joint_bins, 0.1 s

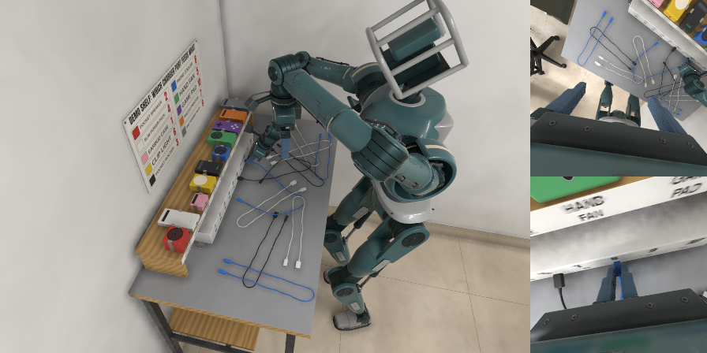R joints 86 52 -126 106 -147 54 -77, 494 -301 32, 51 -17 -84, -30 -95 1, 11. L joints 137 28 -105 92 -49 97 -119, 404 103 464, 0 0 -100, 0 -100 0, 110. Torso joints 423. Base. Camera 502 833 1060, -5 -70 -71, -100 8 -1

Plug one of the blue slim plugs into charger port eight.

128 128 128 129 128 128 128 57 128 128 128 128 128 128 128 255 128 128 128 128
